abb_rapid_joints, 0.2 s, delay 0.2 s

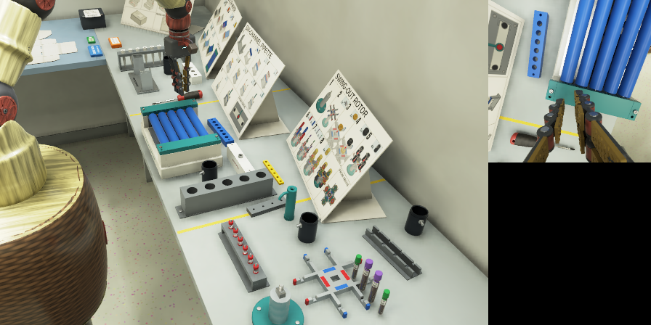R joints -47 45 23 59 0 52 -61, 542 542 167, 0 0 -100, -95 -31 0, 16. Torso joints 338. Base. Camera 205 -851 886, 31 75 -59, 93 -36 3
MoveAbsJ [-46.6,45.4,23.3,58.8,-0.1,51.9,-61.1], vmax, fine, tool0;
g_MoveTo 16.2;
Set_torso [338.1];
Set_base [0.0,0.0,0.0];

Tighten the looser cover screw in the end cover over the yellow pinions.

MoveAbsJ [-45.5,48.9,21.5,55.2,-0.1,53.8,-92.1], vmax, fine, tool0;
Set_base [0.0,0.1,0.0];
